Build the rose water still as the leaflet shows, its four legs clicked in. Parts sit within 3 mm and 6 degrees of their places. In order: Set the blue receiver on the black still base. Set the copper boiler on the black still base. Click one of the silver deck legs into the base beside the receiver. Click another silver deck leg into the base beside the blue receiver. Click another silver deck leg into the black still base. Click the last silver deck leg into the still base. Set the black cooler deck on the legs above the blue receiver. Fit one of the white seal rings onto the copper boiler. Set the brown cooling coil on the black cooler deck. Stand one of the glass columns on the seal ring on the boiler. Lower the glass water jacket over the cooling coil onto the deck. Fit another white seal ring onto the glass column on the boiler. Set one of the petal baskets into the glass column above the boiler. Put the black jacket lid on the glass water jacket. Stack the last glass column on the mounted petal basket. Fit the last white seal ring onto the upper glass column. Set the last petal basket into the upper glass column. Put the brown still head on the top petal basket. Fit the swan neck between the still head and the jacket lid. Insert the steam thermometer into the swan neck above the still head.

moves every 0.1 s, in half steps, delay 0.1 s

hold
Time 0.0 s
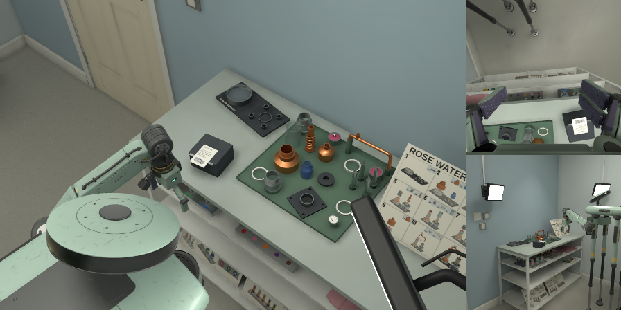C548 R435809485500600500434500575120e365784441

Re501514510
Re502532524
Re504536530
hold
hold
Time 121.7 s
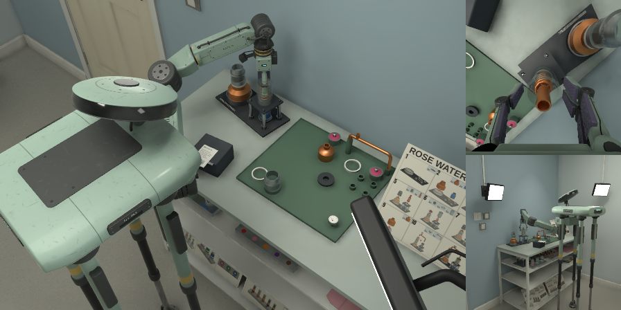C548 R511815614500600500501500600072e428777584

R502458500500500500503
R508442495
R517442491500498500500
R546466475500492502500e546474491
R575490459500486502500e564482494
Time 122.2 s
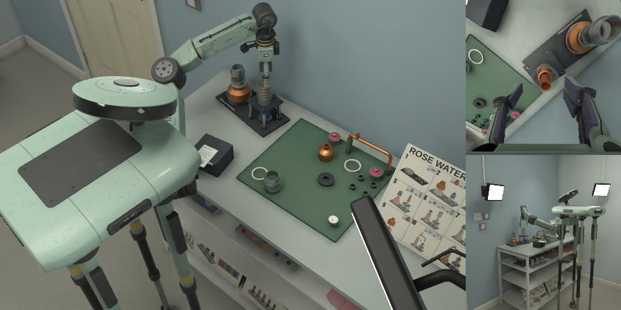C548 R516803611500600500498500600075e435771583

R591510452500484500500e570492495
R593522450500482500500e570500495
R591526448502478500500e574504495
R589526444502476498500e570506493
R588528438500474498500e569504487
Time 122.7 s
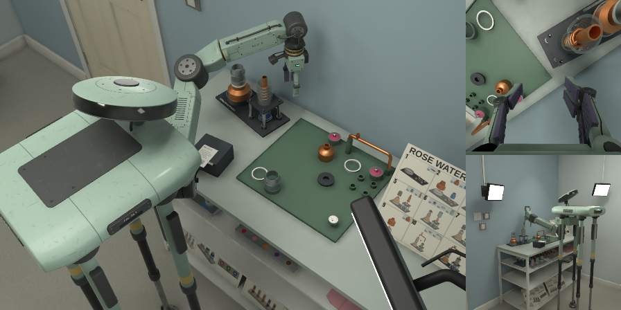C548 R540808597500600500480500598075e455771581

R586526436500474498500e571502483
R582524435500474498500e567504482
R578526429500474500500e567508480
R573526425500474500500e563506476
R571526419500474498500e560504474
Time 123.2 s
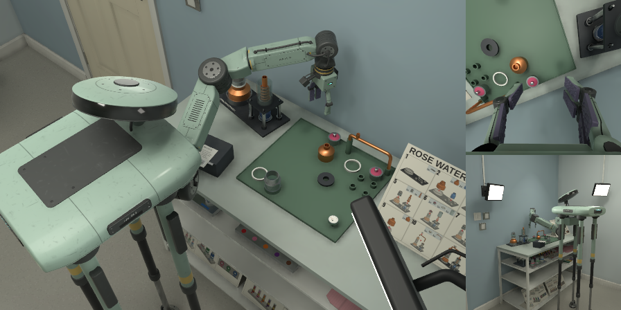C548 R560815581499600500458500591075e471772577

R563524418502474498500e556504472
R561528414500474498500e556510472
R559536416500476500500e556510468
R553542422500480500500
R545554429500482498500
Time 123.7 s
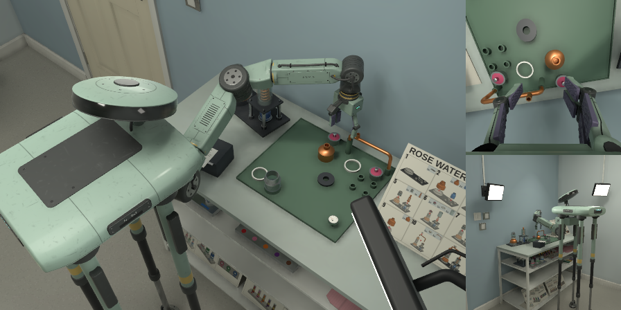C548 R577823558499600500438499579075e487774569

R535564446500486498500
R522562467500490498500
R511550483500494500500e510520499
R504526496500496500500e502506500
hold
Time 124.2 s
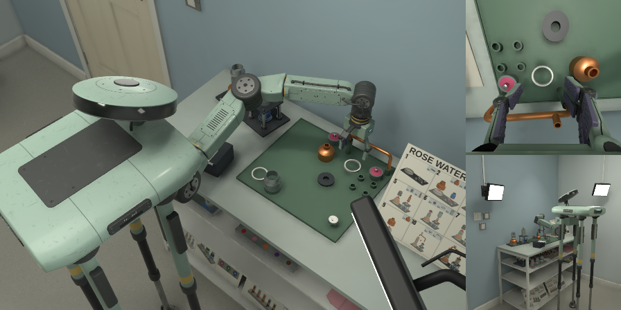C548 R584838548499600500430499572075e495781565

R500500500
hold
R500502500
R500512500
R502524500500502500500
R502540500500504500500
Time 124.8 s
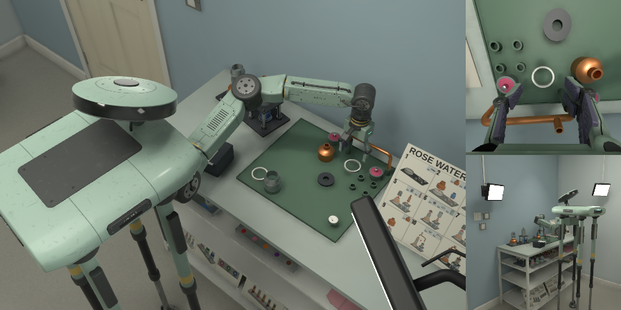C548 R584840548500600500430499572075e496781565

R500550498500506498500
R500552500e499520508
R500546502500504500500e500516504
R500538500
R500528500
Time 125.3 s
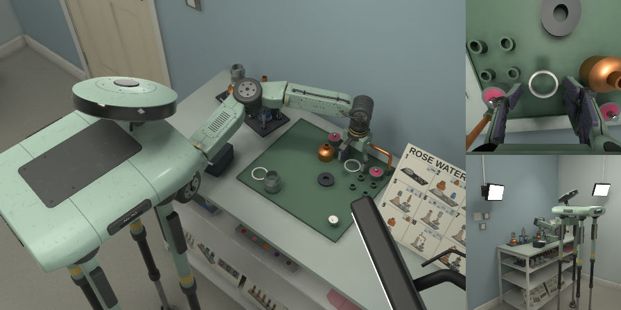C548 R584852548500600500433500575075e496787567

R500514500
hold
hold
R500500500500500500473
hold
hold
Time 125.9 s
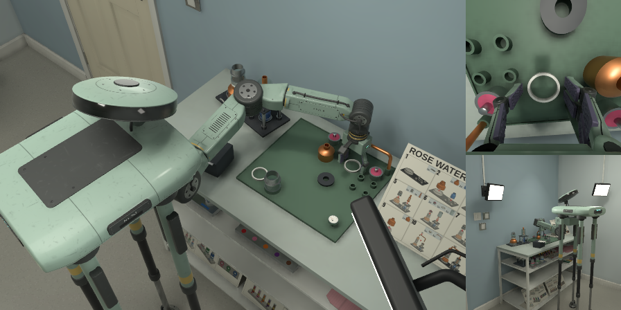C548 R584855547500600500433500575071e496789567

hold
hold
hold
hold
hold
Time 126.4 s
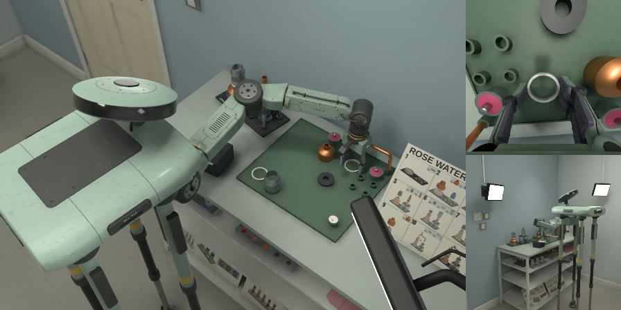C548 R584855547500600500433500575056e496789567

R500496500
R498484500
R494466500
R480446497
R462436494e465460514
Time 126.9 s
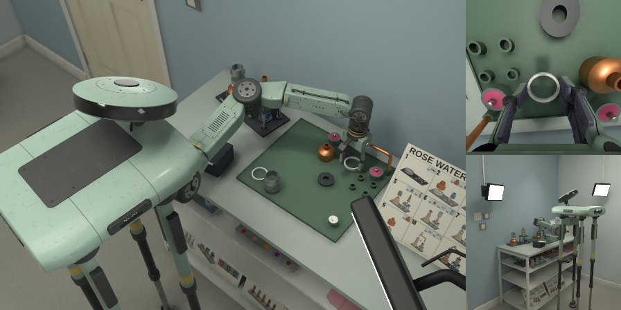C548 R583850547500600500433500575056e495787567

R435442490e445452524
R413452488e428462535
R399466491e419492545
R396476499e415502546
R397478515e410494538
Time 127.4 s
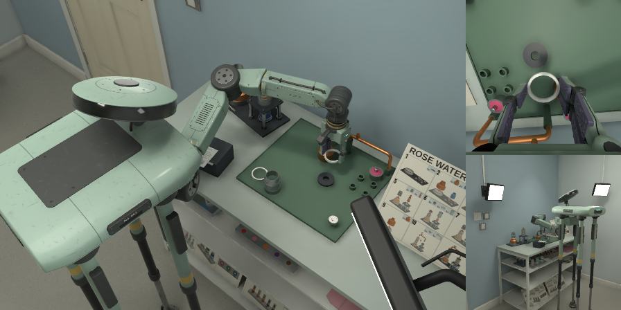C548 R560836545501600501433500575056e475779578

R400476531e406486530
R407476544e405488524
R415474556e405494520
R422474565e409500516
R423474573e410500510
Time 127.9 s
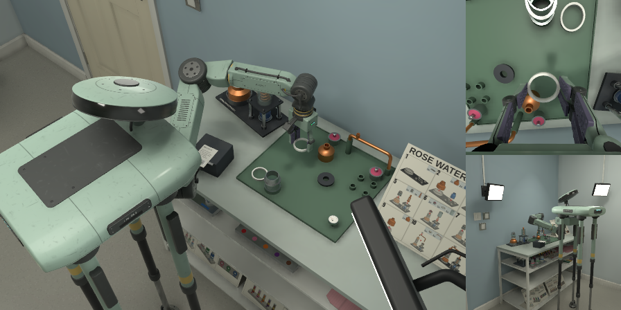C548 R537830556501600501433500575056e454776583

R427474573e416502505
R427474575e418504501
R427474573e422504497
R427474573e425502493
R429472573e431498488
